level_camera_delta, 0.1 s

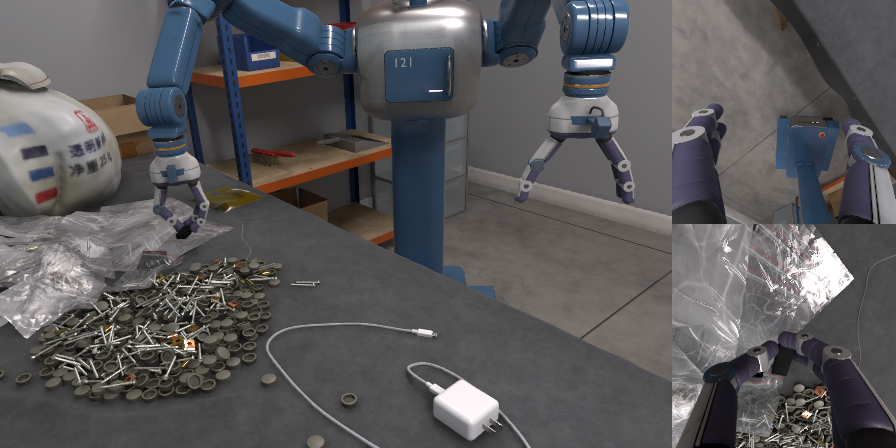R -329 400 973, 1 100 0, 99 -1 15, 6, tips 0 -14 145, 12 2 144, -12 16 146. L 340 296 752, 0 100 0, -99 0 13, 126, tips 0 75 145, 12 -74 147, -12 -74 147. Camera 450, -3 40 92, 100 7 0

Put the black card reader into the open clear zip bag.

R493517492500499501494t500506498i500500501m500491496 L500500500
